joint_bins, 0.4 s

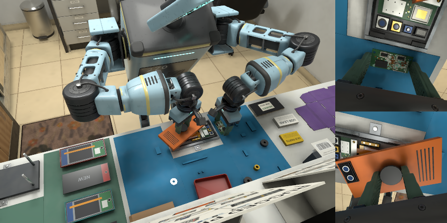R joints 130 22 -89 110 100 -91 62, 425 -41 75, -1 0 -100, 44 -90 0, 36. L joints 135 38 -106 122 96 -77 -6, 420 139 12, 0 -1 -100, -100 -3 0, 69. Torso joints 343. Base. Camera 882 -269 770, -60 22 -77, 30 95 4

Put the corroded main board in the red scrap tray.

129 110 125 116 128 132 187 0 128 128 128 128 128 128 128 137 128 128 128 128
